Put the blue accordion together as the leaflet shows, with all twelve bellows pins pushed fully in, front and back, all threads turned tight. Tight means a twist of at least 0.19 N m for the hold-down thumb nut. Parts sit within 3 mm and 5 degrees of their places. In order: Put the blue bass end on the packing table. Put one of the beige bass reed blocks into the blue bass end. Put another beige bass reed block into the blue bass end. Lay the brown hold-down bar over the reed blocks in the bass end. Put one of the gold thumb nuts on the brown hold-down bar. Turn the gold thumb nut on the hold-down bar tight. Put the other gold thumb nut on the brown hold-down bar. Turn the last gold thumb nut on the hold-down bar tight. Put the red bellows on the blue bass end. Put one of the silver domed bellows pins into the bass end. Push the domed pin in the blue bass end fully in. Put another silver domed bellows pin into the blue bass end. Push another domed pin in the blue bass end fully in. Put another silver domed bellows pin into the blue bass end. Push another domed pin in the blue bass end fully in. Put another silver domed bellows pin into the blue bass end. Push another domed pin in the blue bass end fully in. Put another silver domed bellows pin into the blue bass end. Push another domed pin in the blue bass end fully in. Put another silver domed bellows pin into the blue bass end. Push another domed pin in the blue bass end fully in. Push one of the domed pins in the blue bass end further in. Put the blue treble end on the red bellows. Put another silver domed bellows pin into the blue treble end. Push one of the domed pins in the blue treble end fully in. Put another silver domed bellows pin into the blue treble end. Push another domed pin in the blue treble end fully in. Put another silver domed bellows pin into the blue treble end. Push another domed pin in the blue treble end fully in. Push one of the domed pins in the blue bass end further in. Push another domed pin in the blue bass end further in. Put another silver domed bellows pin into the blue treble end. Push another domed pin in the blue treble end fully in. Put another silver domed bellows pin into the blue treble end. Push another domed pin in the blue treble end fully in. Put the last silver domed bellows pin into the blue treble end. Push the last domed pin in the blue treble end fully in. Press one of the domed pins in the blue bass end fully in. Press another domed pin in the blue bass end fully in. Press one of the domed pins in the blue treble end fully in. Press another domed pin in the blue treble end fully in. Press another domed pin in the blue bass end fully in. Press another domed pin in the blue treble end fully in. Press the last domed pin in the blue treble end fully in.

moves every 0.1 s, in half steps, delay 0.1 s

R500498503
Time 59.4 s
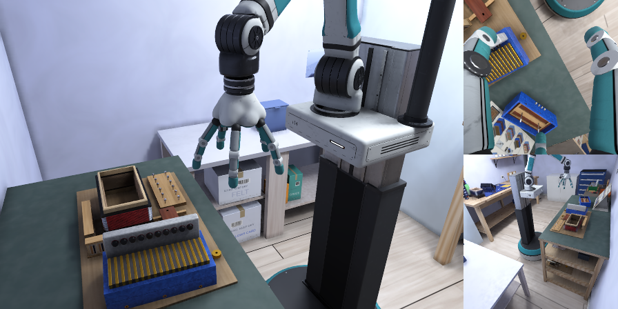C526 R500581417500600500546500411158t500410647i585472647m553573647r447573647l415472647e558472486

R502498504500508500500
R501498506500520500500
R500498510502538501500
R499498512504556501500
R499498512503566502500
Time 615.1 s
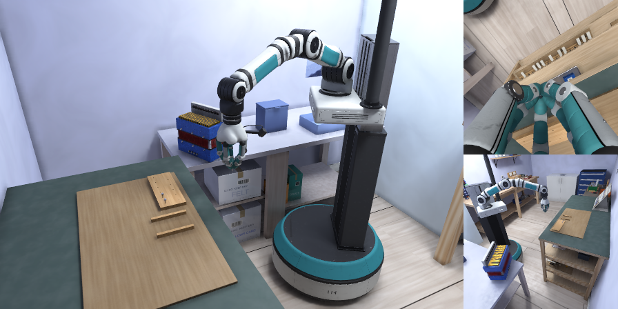C526 R502633513500600500411500454003t500490647i509497647m505508648r494508647l490497647e568547587

B467482500
B477488500
B489494500
hold
hold
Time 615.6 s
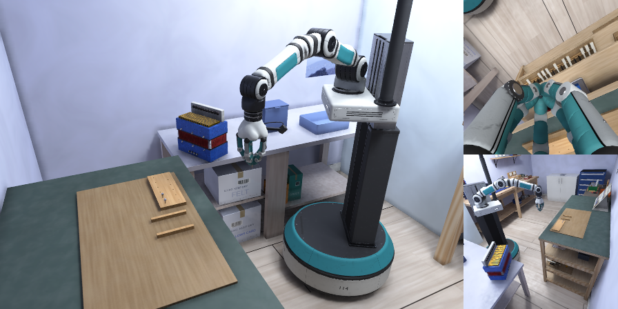C526 R513633517500600500411500454003t500490647i509497647m505508648r494508647l490497647e579548592

Ri490503494r506489493l511504493
hold
hold
hold
hold
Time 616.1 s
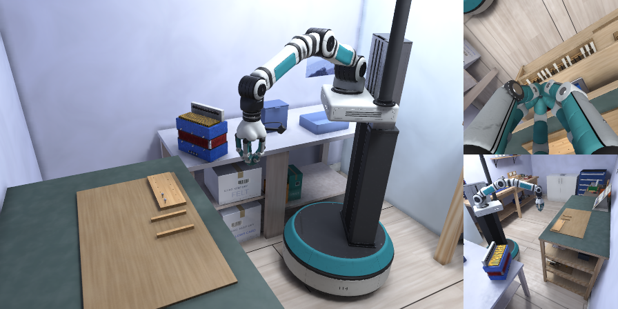C526 R512633517500600500411500454003t500490647i509497647m505508648r494508647l491497646e579547592

R490490527498508496500t500510495i489502494m490488491r507489493
R477478557495516489500m490488490l512504493
R462464595492526484500t500511494i488503493m489487489r507488492
R455456622488536479500i487503492l513505492
R455450640485542477500i486503492m489486489r508487491
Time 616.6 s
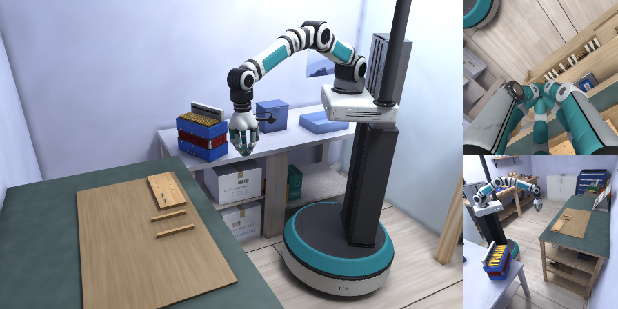C526 R505627535510599493405508471003t500490647i509497647m505508648r494507647l491496647e574538603

R460450646483542476500t499512493i486503491m489485488r509487490l514506491
R467450646481544474500l515506491
R472450647479546475500
R476450647477550477500m488485488
R479452650476552478500
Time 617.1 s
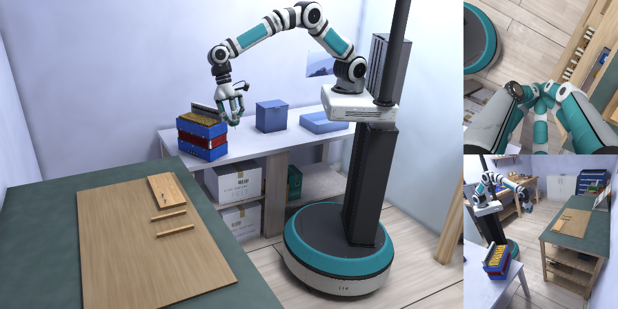C526 R497615569523593470403526505002t500490647i509497647m505507648r494507647l491497647e572526624

R482454649472552480500
R482456649469554481500
R479458650470556484500
R478464649469556485500
R475470649468554490500
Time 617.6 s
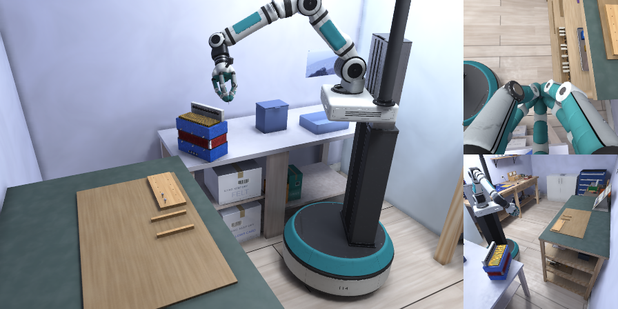C526 R492603608513576437422547540002t500490647i509497647m505507648r494507647l491497647e577515648

R469476650469554492500
R467484651469552495500
R463492648471550496500
R462502647474546499500
R462510647476544500500t499513492i486502492l515506490
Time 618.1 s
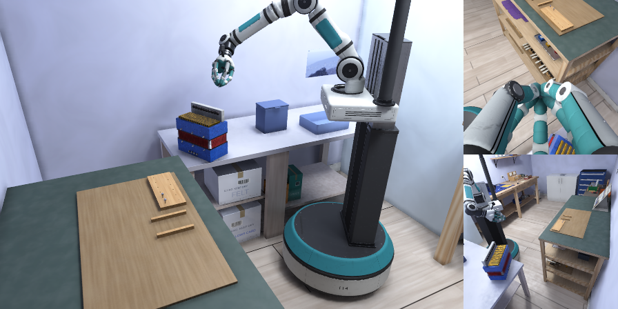C526 R481598651478553418451567556002t500490647i509497647m505507648r494507647l491497647e579517672

R462522647477540501500
R463532645479538502500
R465544639482534504500
R469554637484532506500
R472568632485530504500
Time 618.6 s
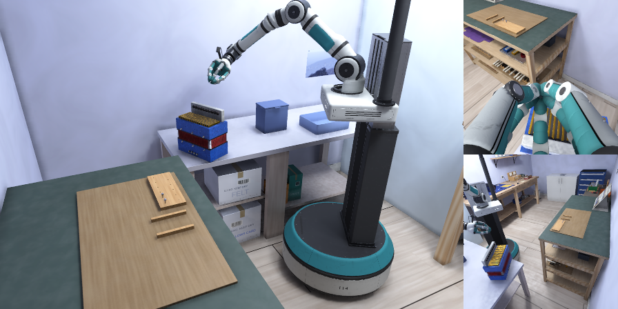C526 R470608690450537421468577556002t500490647i509497647m505508648r494508647l491497647e574531691

R475580625486528502500
R479594615488524504500
R485604607489522505500
R492618595492520504500
R496626581492518504500
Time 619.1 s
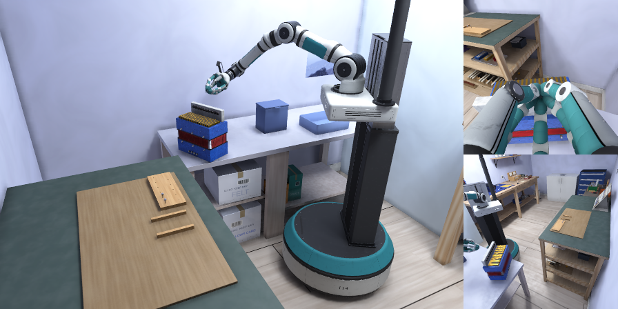C526 R465633721434526430477582552002t500490647i509497647m505508648r494508647l491497647e569558709

R503634561493514503500
R508636547494512501500
R507626525496510502500
R501608506496508502500
R489570487
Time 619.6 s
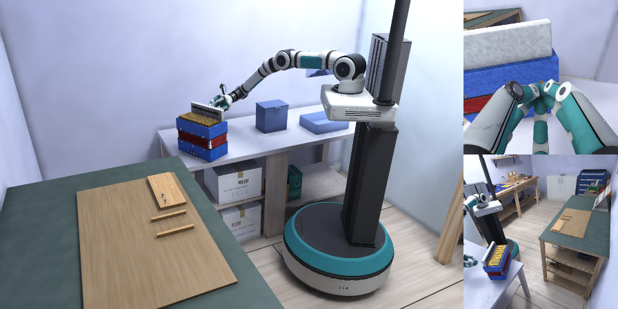C526 R466666733427521435481585549002t500490647i509497647m505508648r494508647l491497647e570593715

R482534480
R487510484
hold
R502498497500502500500
hold
